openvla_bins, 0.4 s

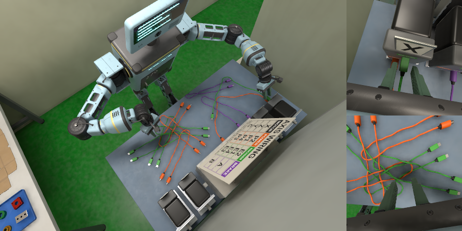R -100 99 1123, 28 54 79, -57 76 -32, 31. L 606 -127 1227, 39 71 59, -76 60 -23, 31. Base. Camera 1198, -7 -43 -90

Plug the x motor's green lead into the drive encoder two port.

128 128 128 128 128 128 73 70 110 127 131 138 151 71 128 128 128
